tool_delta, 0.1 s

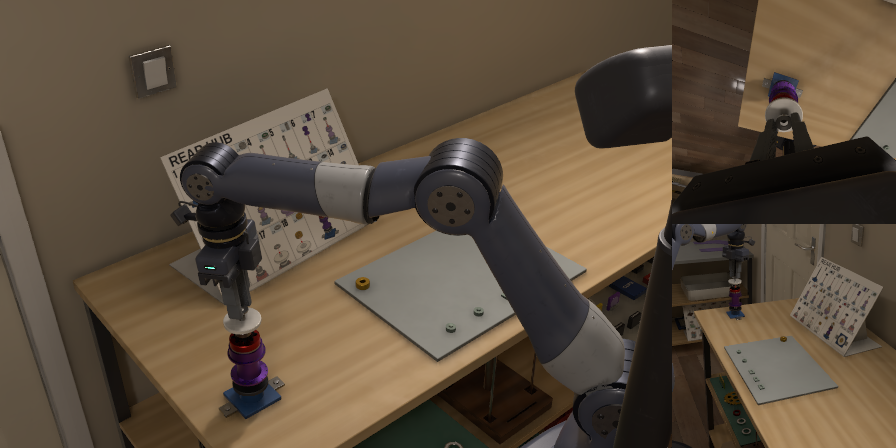R -175 744 941, 6 100 -2, 31 0 95, 23. Base. Camera 938, -2 54 84, 100 4 0

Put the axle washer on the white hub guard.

R501500505500498500477 B500500500
